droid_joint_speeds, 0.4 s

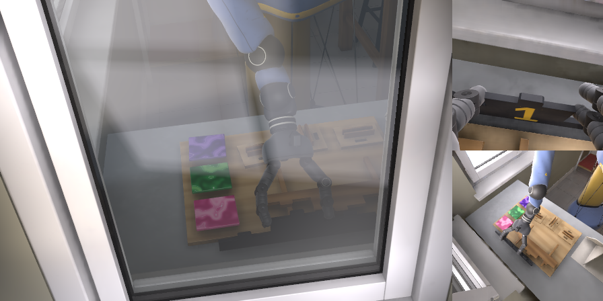R joints -37 124 -3 93 -17 -19 -128, 847 -856 79, 65 -41 -64, -48 -88 7, 113, tips 0 -64 182, 15 74 178, -15 69 180. Torso joints 566. Base. Camera 1499 -1491 957, -65 46 -61, 63 77 -9

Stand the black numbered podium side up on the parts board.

[0.00, 0.00, 0.00, 0.00, 0.00, -0.01, 0.00, 0.26, 0.000, -0.016, -0.001, 0.000, 0.000, 0.000, 0.000, 0.018, 0.000, 0.000, 0.000, 0.000, 0.000]
